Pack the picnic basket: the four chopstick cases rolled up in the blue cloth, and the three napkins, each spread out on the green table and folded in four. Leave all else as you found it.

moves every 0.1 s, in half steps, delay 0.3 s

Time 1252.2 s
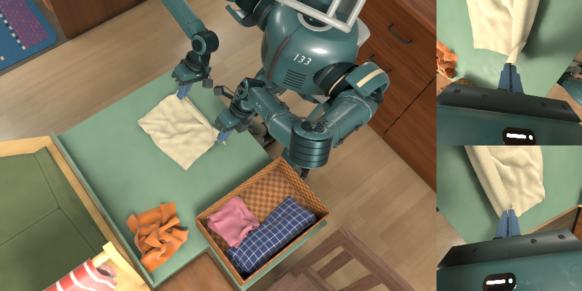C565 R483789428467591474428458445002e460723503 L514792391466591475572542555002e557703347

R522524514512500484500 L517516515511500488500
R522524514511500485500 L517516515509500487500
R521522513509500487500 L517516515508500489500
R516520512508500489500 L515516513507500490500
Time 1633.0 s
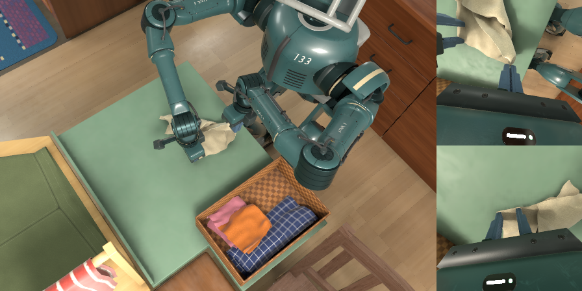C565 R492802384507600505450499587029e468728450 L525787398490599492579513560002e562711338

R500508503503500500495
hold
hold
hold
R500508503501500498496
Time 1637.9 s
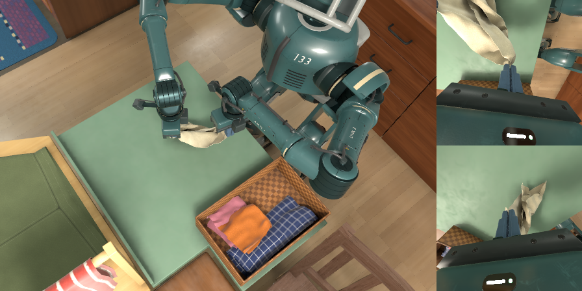C565 R478776389500600501497500600002e467713462 L518772387497600498591503542002e570711333

R476468519502524501500 L472474487501510498500
R475468521500524500500 L472474487500510500500
R475468521500524500500 L471472489500510500500
R476468519500522500500 L468472489500510500500
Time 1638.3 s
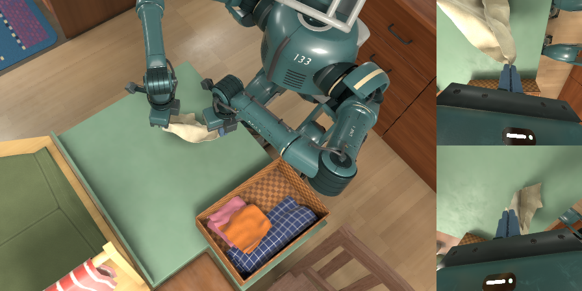C565 R473768393500600501515499599002e466709467 L513766384499600499593501536002e569709334

R477466521500522500500 L467472488501510498500
R479466522500522500500 L465472490501510498500
R480468520500520500500 L468472489500510500500
R481468519500520500500e507480518 L468472489499510502500
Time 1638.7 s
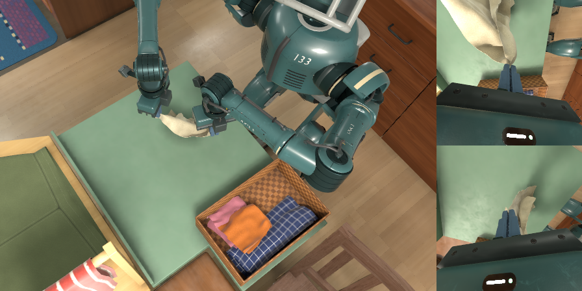C565 R468761398500600500532500595002e466706472 L507760381500600499596501528002e567708336

R483466520502520501500 L467470488500510500500
R486466519500518500500 L468468489500510500500
R486468519500518500500 L468470489500510500500
R487468518500518500500 L468470489499510502500e485486521
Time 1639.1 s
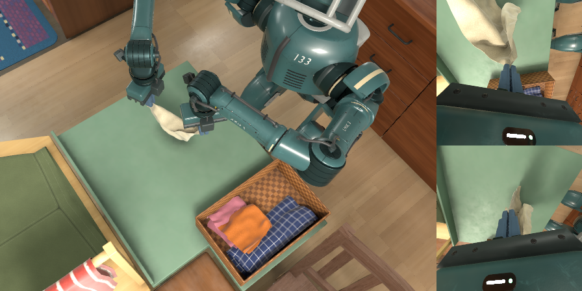C565 R464754402500600500547500588002e467703476 L500753379500600500598500521002e563707339

R488466516500516500500 L468470489499510502500
R488468516500516500500 L470470490500510500500
R489468515500516500500 L468470489500510500500
R491472513501512498500 L470472490499510502500
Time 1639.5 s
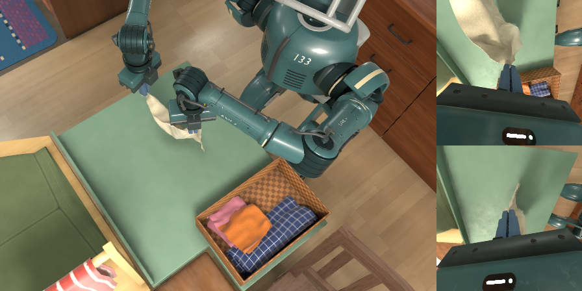C565 R461747406500600500558500581002e468700480 L493746377500600500599500513002e559706343

R493476510500510500500 L476476492499508502500
R495484506502508501500 L484482495500506500500
R496490505 L490490497
R497496500500502500500 L496496499
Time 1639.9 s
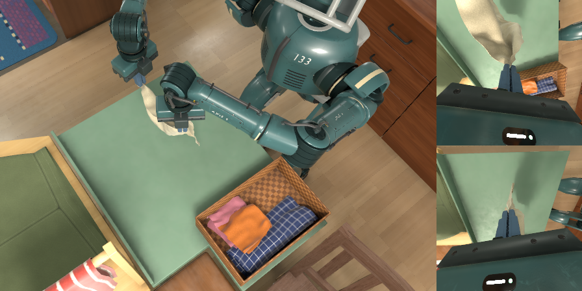C565 R458740409500600500566499575002e469698482 L487740374500600500600500506002e555704348

L498498499
hold
hold
hold
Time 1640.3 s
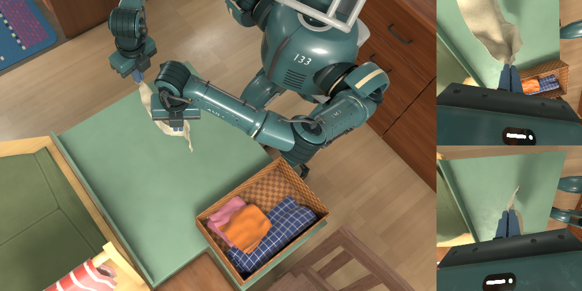C565 R458738410500600501568500573002e470697482 L485738374500600500600500504002e553704350

hold
hold
hold
hold
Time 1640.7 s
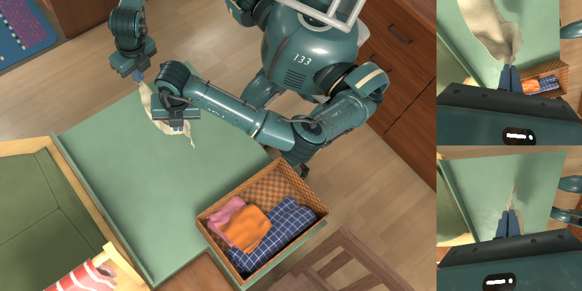C565 R458738410500600500569500573002e470697482 L485738374500600500600500504002e553704350

hold
hold
hold
hold
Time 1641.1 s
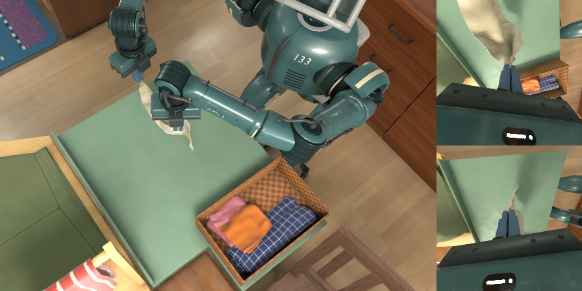C565 R458738410500600501569500573002e470697482 L485738374500600500600500504002e553704350

hold
R497500498 L497500498
R492500494499498502500 L490500493499498502500
R483502490498496503500 L483502485498494503500
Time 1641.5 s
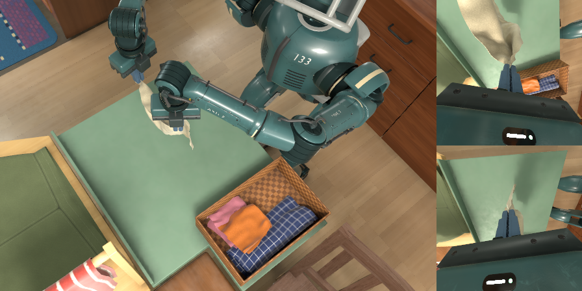C565 R458738410500600501569500573002e470697482 L485738374500600500600500504002e553704350

R473502485496496505500 L478502479496492505500
R467502481495498506500 L473502475495492506500
R465504477494498508500 L467502474494492508500
R463506476494498508500 L466504472494494508500e491498513
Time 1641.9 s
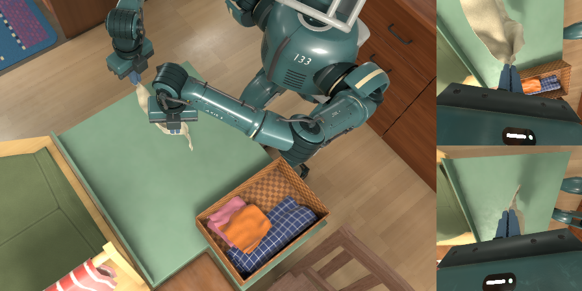C565 R455739408498600499567502574002e470697481 L482738372499600499600501507002e552704351

R463506476494498508500 L466508472494498508500
R465510474493498510500 L465510474493500510500
R466514475492500511500 L466514475492500511500
R469520478493500510500 L469520478492500511500
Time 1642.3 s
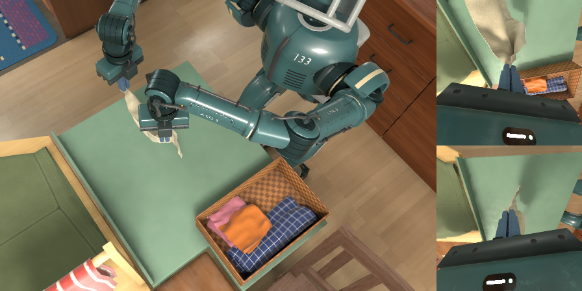C565 R447739403493600495566508575002e469699478 L476739366494600495599507512002e550704353

R476526482493500510500 L476526482494500508500
R489534492 L489534492498500506500
R503540502 L503540502
R513540509 L513542509
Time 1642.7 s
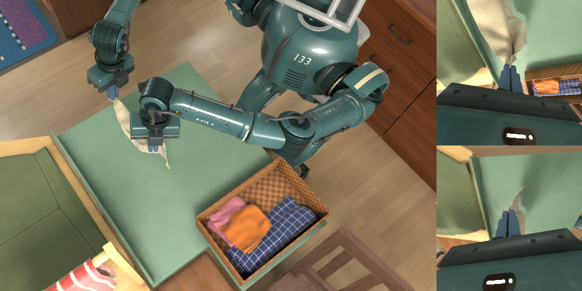C565 R441743398487599490564516575002e469701475 L469742360486598489598515511002e548706354

R516540512 L516540512e511506481
R518538513 L518538513
R519538514 L519536514
R521536515 L522536514
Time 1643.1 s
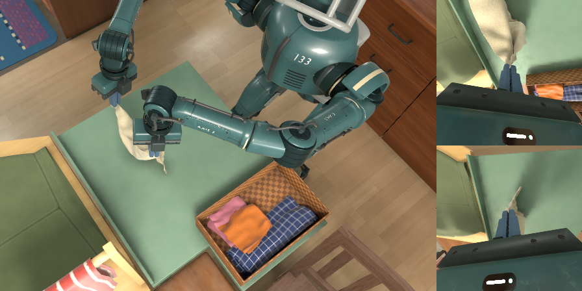C565 R441751398484598489564519574002e467703477 L469751361484598489598517511002e549710350

R523534517501500498500 L523534517501500498500
R523532519 L526532519
R526530519501500498500e499500519 L527530520501500498500
R527528520 L527530520501500498500
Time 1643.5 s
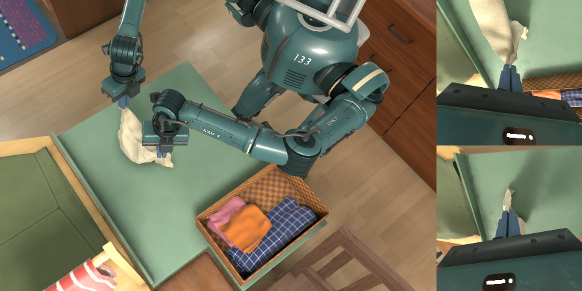C565 R446760402485598489564519574002e465705482 L474759364484598488598517511002e552711346

R527528520501500498500 L527528520
R527530520 L526528519501500498500
R527528520 L526528519e509502492
R527528520 L527530520e509502492
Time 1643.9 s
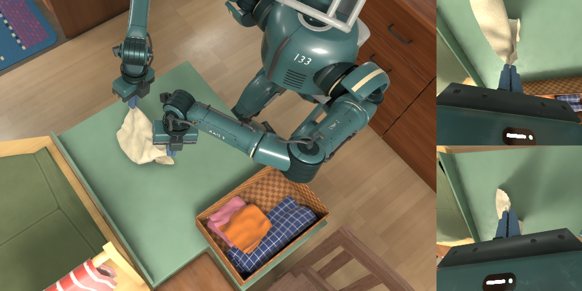C565 R451766406485598489564518575002e465706486 L479766369485598489598516511002e555713343

R526528519 L527528520e509504492
R526530519 L527528520
R527530520 L527530520
R527528520 L527528520
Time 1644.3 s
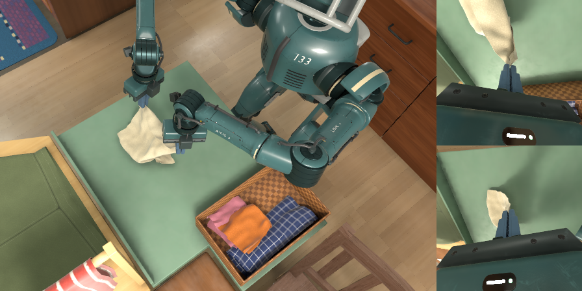C565 R457772410486598490564517575002e464708490 L485772373486598489598515511002e557714341

R527528520 L529528518
R529528521 L530528520
R529526521 L529526521
R527526520e500502510 L528526523501500498500
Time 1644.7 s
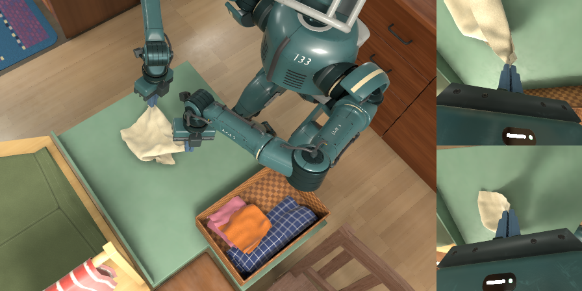C565 R463779415486598490564517575002e463709493 L491778377486598489598515511002e558716339

R527526520e500502510 L527528520
R527526520e498504509 L527528520
R530528520e497508508 L529526521
R529526521e498508506 L529524521
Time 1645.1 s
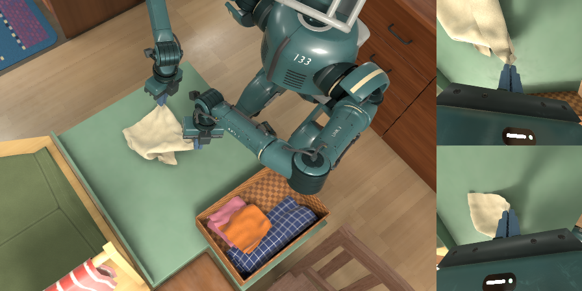C565 R469785419486598490564517575002e463711496 L497784382486598489598515511002e559718338

R529526521e497508510 L531526522
R529524521e498508506 L529526521
R531524522e498506506 L531524522
R531524522e498504506 L531522522
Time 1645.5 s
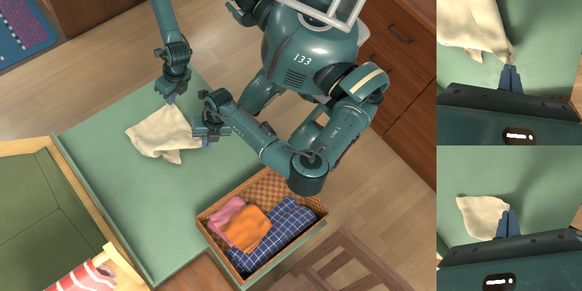C565 R475791424486598490564517575002e463712497 L503790386486598489598515511002e559719337

R531522522e498510503 L532520524
R532520524e494522508 L532520524
R532516524e492528514 L532518524
R529514521 L529514521
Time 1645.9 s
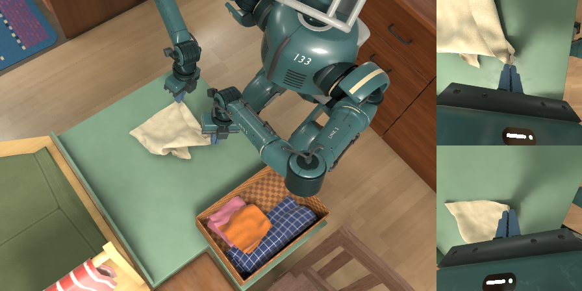C565 R481796429486598490564517575002e462714499 L510796391486598489598515511002e558721337

R526512519501500498500 L526512519
R519508514 L518508513e495498504
R511506508e496514505 L511504508e496494505
R505504504 L506502505
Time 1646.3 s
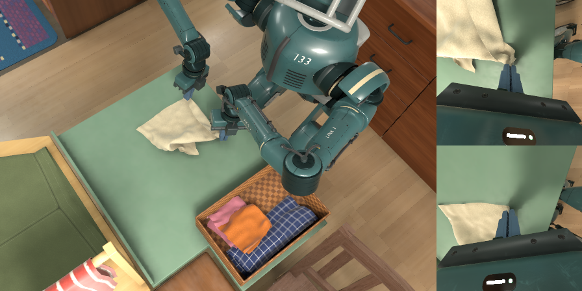C565 R488799434486598490564517575002e461718500 L516799396486598489598515512002e556722338

hold
hold
R500500500500500500510 L498500499500500500504
R500500500500500500504
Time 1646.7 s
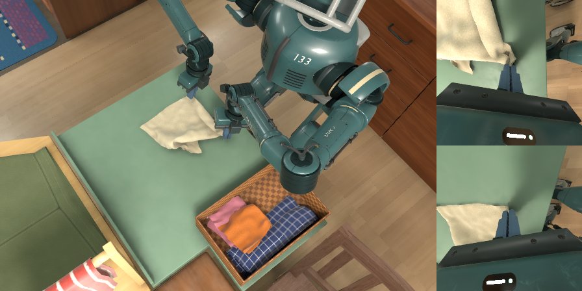C565 R490801436486599490564516575002e461720501 L518800398486598489598515511002e555722339

R500498500500500500506 L501500498500500500508
R502498501 L503500500
R502498501499500502509 L503498500500500500507
R502498501
L502498501500500500503
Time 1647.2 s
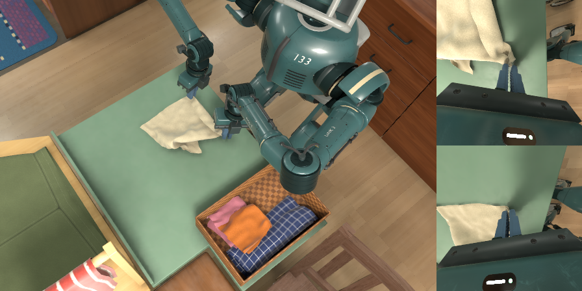C565 R490800436486599490564516575008e461720501 L518800398486598489598515511010e555722339

R502500501
R502500501
hold
R500500500500500500503
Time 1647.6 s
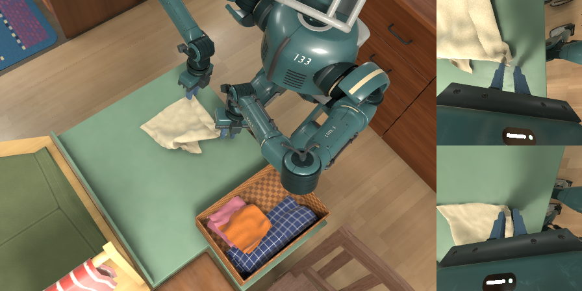C565 R491800436486598490564517575017e461720501 L519800398486598489598515511020e555722339

hold
hold
hold
hold
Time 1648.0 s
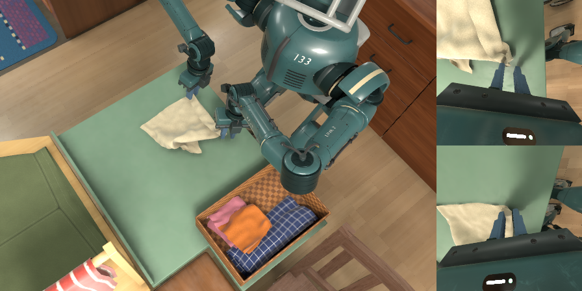C565 R491800436486598490564517575020e461720501 L519800398486598489598515511020e555722339

R502496501 L500496500
R502490501498500499500 L503490500502500501500
R502480504497500498500 L506482499
R502474507497498498500 L506476499504500501500
R500470510495498496500 L506470492507502500500
R495470511495498494500 L508468486510502500500
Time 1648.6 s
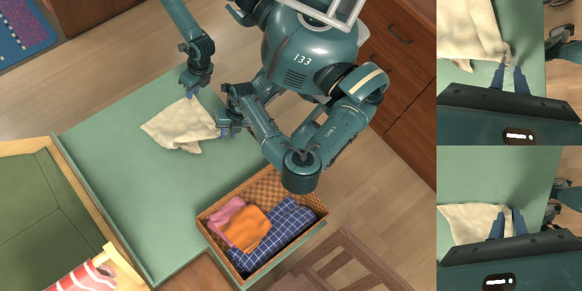C565 R491799436486598489564517575020e461720502 L519799398486598490598515511020e556721339

R489476515495498494500 L507472478508504499500
R487484515495500494500 L504480468507504498500
R485488517496500495500 L503486462506506499500
R484492515496498495497 L501488461506506499497
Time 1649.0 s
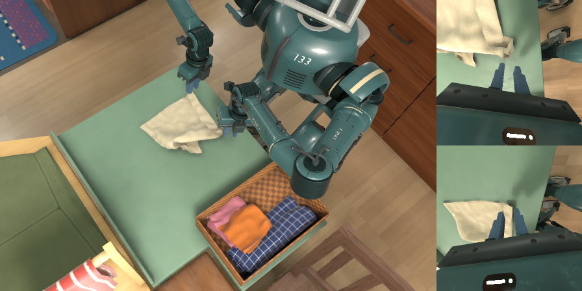C565 R491793438489598486564518575020e463719510 L521793396485599495598515511020e562719335

R482494514496498495500 L501492461504506498500
R482496514498500496496 L498496462504506498500
R483498513500500497500 L499498464504504498500
R486498509500500497500 L498498469502504497500
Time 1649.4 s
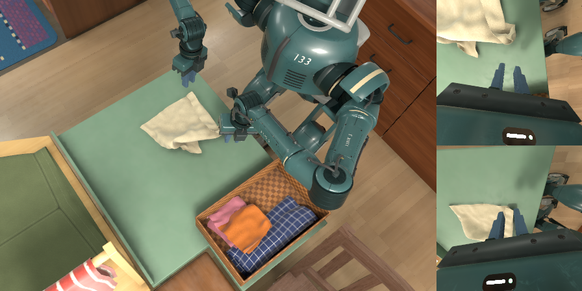C565 R488790442494598482564517575020e467722521 L521789389486599500599514508017e572720329

R488500506500500497500 L498498479501504498500
R492500504 L498500486500502500497
hold
hold
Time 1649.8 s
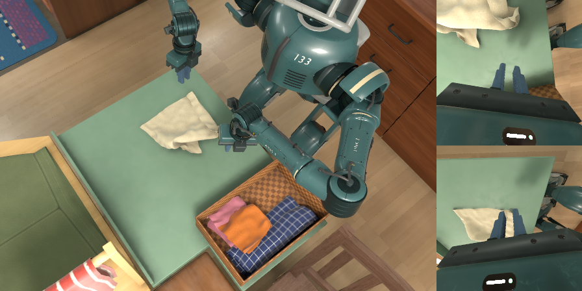C565 R484789444497598481564517575016e469725527 L521788381488599504599512504017e579722326

hold
hold
hold
hold
